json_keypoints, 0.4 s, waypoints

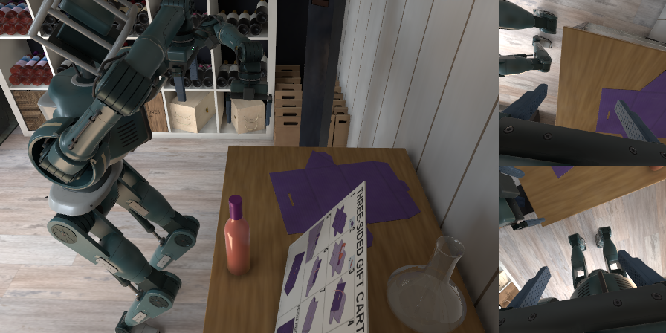R 287 31 327, 0 0 -100, 0 -100 0, 110. L 430 147 155, -1 -25 -97, 99 10 -3, 110. Base. Camera 608 -882 834, -13 76 -64, 99 16 -1
{"right": {"points": [286.8, 30.9, 446.9, 286.8, 96.0, 327.0, 286.8, -34.0, 326.9]}, "left": {"points": [430.5, 176.4, 270.9, 494.3, 153.4, 152.5, 365.1, 140.0, 156.8]}, "base": [0.0, 0.0, 0.000]}

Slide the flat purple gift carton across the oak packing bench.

{"right": {"points": [286.7, 30.9, 447.0, 286.7, 96.0, 327.1, 286.7, -34.0, 327.0]}, "left": {"points": [440.3, 154.6, 273.5, 514.3, 167.8, 159.6, 391.2, 127.5, 149.1]}, "base": [0.1, -0.1, 0.000]}
